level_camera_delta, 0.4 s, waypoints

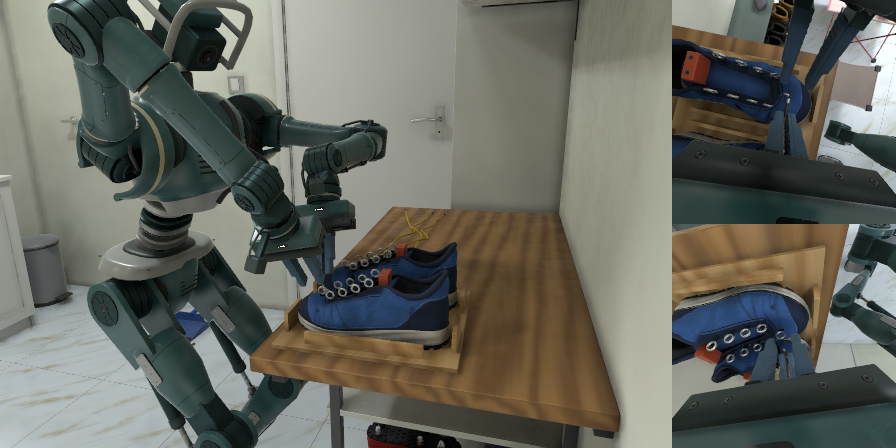R -53 324 831, 32 85 43, -94 21 28, 22. L -29 330 888, 1 88 -48, -95 16 28, 4. Base. Camera 435, -1 27 96, 100 3 0

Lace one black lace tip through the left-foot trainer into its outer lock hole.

R502512500496502504500 L502510498500500500496 B500500500
